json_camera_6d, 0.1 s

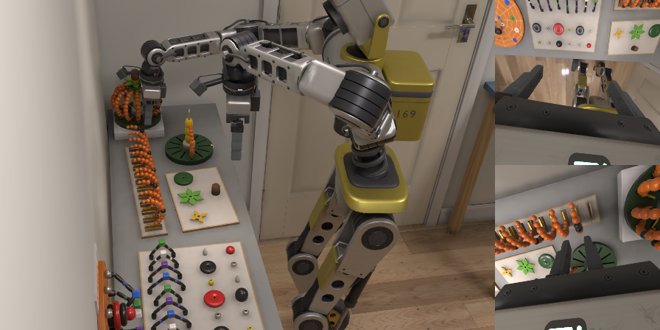R -300 -140 1868, -17 84 52, -21 -54 81, 23. L -25 -58 1336, -5 80 60, -2 -60 80, 110. Base. Camera 1160, 5 -80 -60
{"right": {"position": [-0.300, -0.140, 1.868], "rotation": [-0.963, -0.028, -0.269, -0.211, -0.543, 0.812], "gripper": 0.023}, "left": {"position": [-0.025, -0.058, 1.336], "rotation": [-0.998, -0.027, -0.050, -0.024, -0.598, 0.801], "gripper": 0.110}, "base": [0.000, 0.000, 0.000]}

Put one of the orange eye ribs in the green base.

{"right": {"position": [-0.310, -0.138, 1.873], "rotation": [-0.952, 0.000, -0.306, -0.258, -0.539, 0.802], "gripper": 0.023}, "left": {"position": [-0.025, -0.058, 1.336], "rotation": [-0.998, -0.027, -0.049, -0.024, -0.598, 0.801], "gripper": 0.110}, "base": [0.000, 0.000, 0.000]}
